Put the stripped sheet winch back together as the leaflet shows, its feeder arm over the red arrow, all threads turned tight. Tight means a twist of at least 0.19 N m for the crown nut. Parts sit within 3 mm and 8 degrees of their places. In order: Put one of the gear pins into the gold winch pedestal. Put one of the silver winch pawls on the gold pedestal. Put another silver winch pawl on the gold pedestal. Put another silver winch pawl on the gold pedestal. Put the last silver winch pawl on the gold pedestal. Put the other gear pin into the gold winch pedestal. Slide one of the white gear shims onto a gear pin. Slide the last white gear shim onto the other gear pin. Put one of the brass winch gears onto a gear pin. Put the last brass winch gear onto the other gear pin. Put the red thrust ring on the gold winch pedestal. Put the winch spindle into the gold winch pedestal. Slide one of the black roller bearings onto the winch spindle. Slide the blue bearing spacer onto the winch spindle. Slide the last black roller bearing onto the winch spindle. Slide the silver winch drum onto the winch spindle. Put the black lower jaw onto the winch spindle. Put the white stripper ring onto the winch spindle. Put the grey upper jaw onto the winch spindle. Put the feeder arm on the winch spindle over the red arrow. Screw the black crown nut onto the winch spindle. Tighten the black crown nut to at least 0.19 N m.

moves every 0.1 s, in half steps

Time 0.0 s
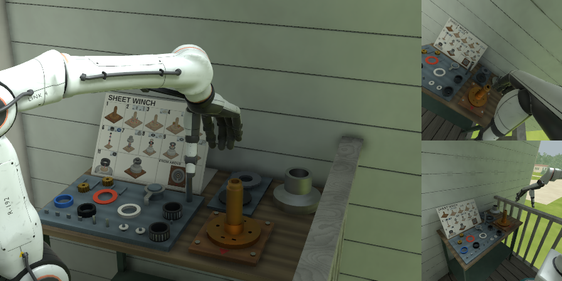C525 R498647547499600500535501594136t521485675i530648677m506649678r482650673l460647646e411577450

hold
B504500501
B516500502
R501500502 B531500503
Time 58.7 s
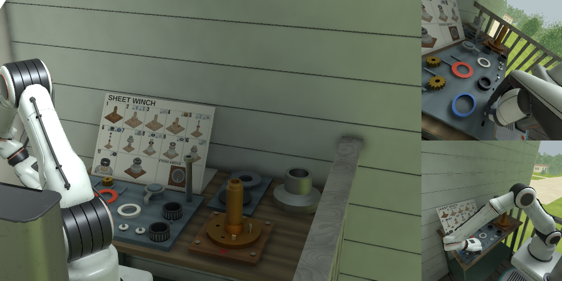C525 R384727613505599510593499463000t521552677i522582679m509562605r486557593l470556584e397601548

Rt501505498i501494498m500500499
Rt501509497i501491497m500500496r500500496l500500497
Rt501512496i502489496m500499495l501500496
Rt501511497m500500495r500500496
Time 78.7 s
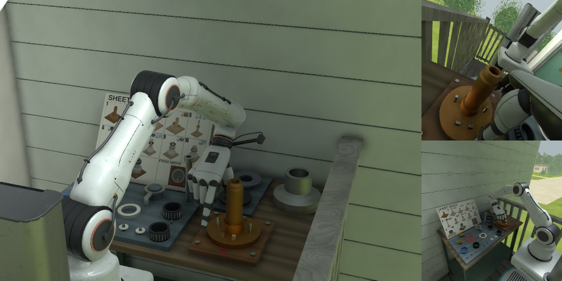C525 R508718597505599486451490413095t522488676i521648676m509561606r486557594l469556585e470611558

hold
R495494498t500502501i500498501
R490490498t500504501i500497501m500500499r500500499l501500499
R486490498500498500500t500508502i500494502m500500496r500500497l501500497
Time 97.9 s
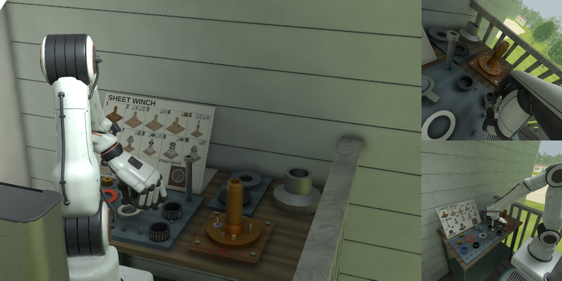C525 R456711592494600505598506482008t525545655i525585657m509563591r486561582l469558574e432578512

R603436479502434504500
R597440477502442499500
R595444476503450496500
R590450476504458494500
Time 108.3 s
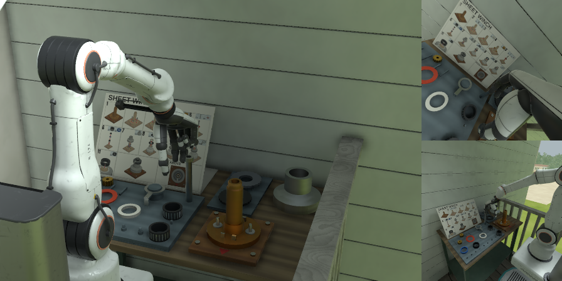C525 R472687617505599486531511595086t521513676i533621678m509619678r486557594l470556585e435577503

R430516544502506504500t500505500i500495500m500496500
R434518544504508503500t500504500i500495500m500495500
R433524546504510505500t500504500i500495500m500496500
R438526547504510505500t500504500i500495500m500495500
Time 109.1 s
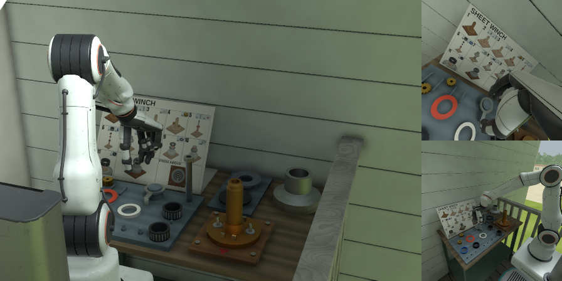C525 R443698638499599490545510589063t521523676i533608678m509608678r486557594l470556585e434580522

R442530542509512505500t500504500i500496500m500496500
R442530542508512503500t500504500i500495500m500495500
R442532542511514504500t500504500
R441536545511514504500t500504500
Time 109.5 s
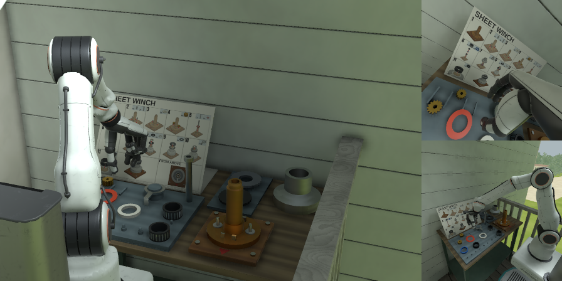C525 R430705648496600495553507584052t521528676i533602678m509602678r486557594l470556585e430584533

R434546548513516505500t500499500
R436550547516516506500t500503500i500497500m500498500r500500498l501500499
R451550536513512505500t500502500i501500500m500499500r500500499l501500500
R469538523510506502500t500504500i500499500m500499500
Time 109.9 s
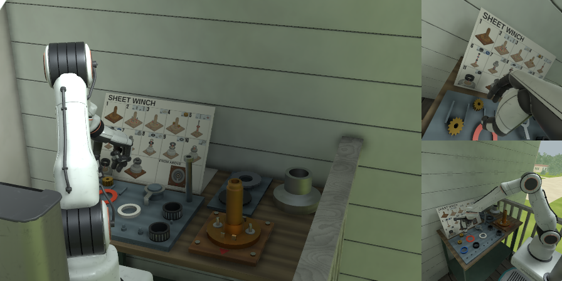C525 R417716658492600504562502578048t521531677i534600678m509600678r486557593l470556584e423591545

R486518509505502502500t500501500i500501500m500501500r500500501l500500501
hold
hold
hold
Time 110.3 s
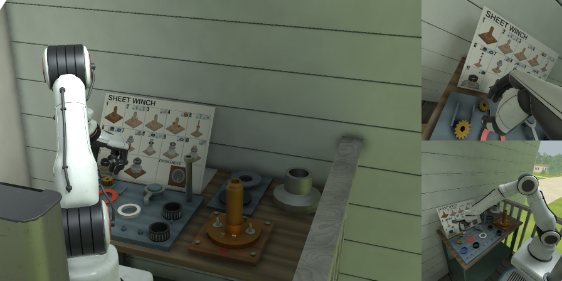C525 R415718660492599506563500578048t521532677i534601678m509601678r486557594l470555585e422592546

hold
hold
R505498496
hold
R505498496
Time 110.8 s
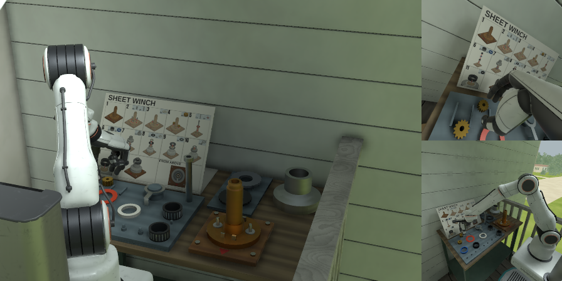C525 R415718660492599506563500578048t521532677i534601678m509601678r486557594l470555585e422592546

hold
hold
hold
R501512511
R499528522
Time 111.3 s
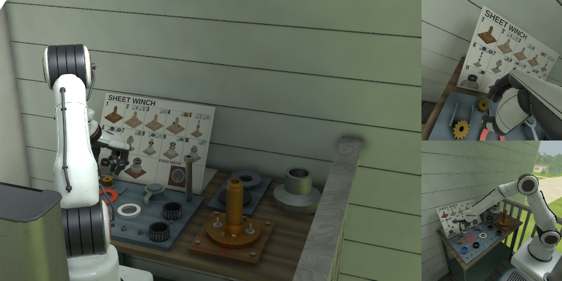C525 R415719660492599506563500578048t521532677i534601678m509601678r486557594l470555585e422592547

R499538522
R500534513t500502500i500497500m500497500
R500522504t500505500i500495500m500495500
R500506500i500495500m500495500
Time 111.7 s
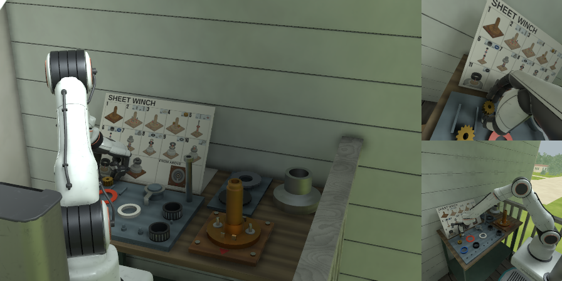C525 R415727664492599506563501578043t522534677i534598678m509598678r486557594l470555585e421597553

Rt500504500i500495500m500495500
Rt500504500i500495500m500495500
Rt500504500i500495500m500495500
Rt500499500i500495500m500495500
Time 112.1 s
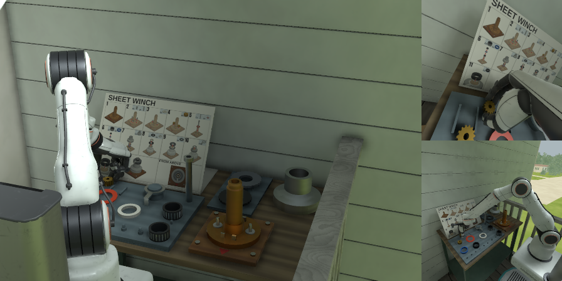C525 R415727664492599506563500578032t522539677i534592678m509592678r486557594l470555585e421597553

Ri500499500m500495500
Rt500504499i500498499m500500499
Rt500509498i500498499m500500499r500500497l500500498
Rt500510498i500497499r500500496l501500496
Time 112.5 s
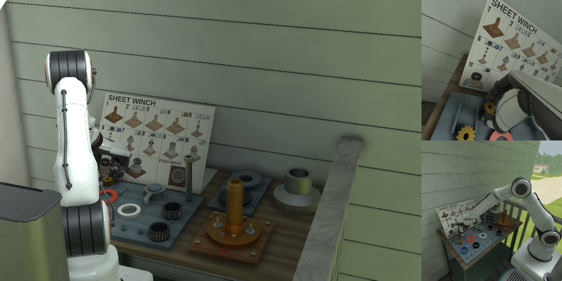C525 R415727664492599506563500578030t521539676i534590678m509591678r486557593l470555584e421597553

Rm500498499r500500496l501501496
Rt501507499i499496499m500497499r500500496l501501496
Rr500500496l501501496
Rr500501496
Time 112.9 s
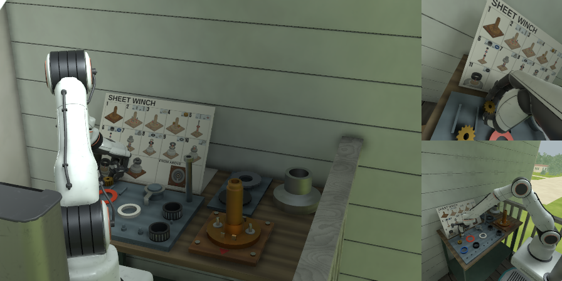C525 R415727664492599506563500578030t521540676i534590678m509590677r486557587l470557579e421597553

Rr500501496l500501497
Rr500501496l500501497
Rt502508498i499495499r499501496l500501497
R501494497r499501497l500501497
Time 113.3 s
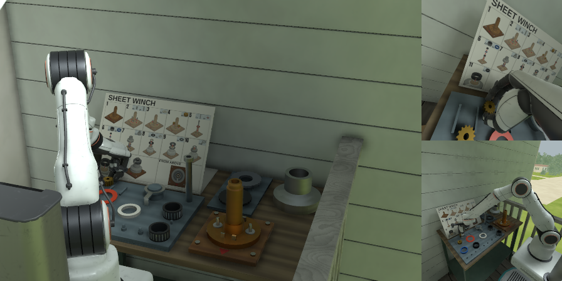C525 R415727664492599506563500578029t521540676i534590678m509590677r486558582l470558575e421597553

R503480496r499502498
R506462495m500497499r500502498l500501498
R524448485498498501500t501508498i499494498
R543440473496494502500t500509498m500496499r500502499
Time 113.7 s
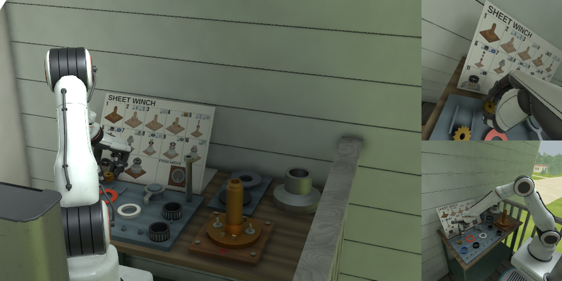C525 R417720663492599506563501578029t522540676i534591678m509590677r486560580l469559572e423594549

R568434457495490503500
R590428443494488501500
R601430433496488502500
R603436432496492502500
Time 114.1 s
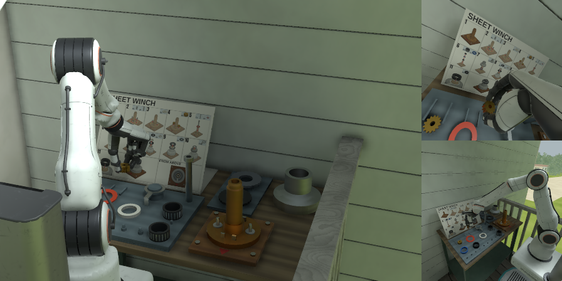C525 R434707652490599502556504583029t521540676i534590678m509590678r486561580l469559572e431584534

R608438428496496500500
R606442429497498499500
R606446429
R608450428
